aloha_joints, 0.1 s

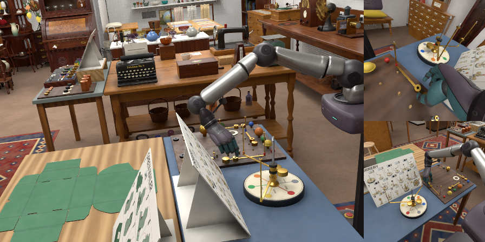R joints 15 74 38 53 -7 89 -99, 563 77 56, -31 -15 -94, -43 90 0, 23, tips 15 20 124, 15 73 125, 7 43 74, -10 40 66, -21 39 59. Torso joints 668. Base. Camera 773 1422 736, -1 -93 -36, -99 5 -9
[0.262, 1.298, 0.668, 0.917, -0.130, 1.551, -1.724, 0.24, 0.015, 0.020, 0.124, 0.015, 0.073, 0.125, 0.007, 0.043, 0.074, -0.010, 0.040, 0.066, -0.021, 0.039, 0.059, 0.668, 0.000, 0.000, 0.000]

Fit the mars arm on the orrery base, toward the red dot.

[0.267, 1.309, 0.663, 0.933, -0.135, 1.527, -1.733, 0.24, 0.015, 0.020, 0.124, 0.015, 0.073, 0.125, 0.007, 0.043, 0.073, -0.010, 0.041, 0.065, -0.022, 0.039, 0.058, 0.668, 0.000, 0.000, 0.000]
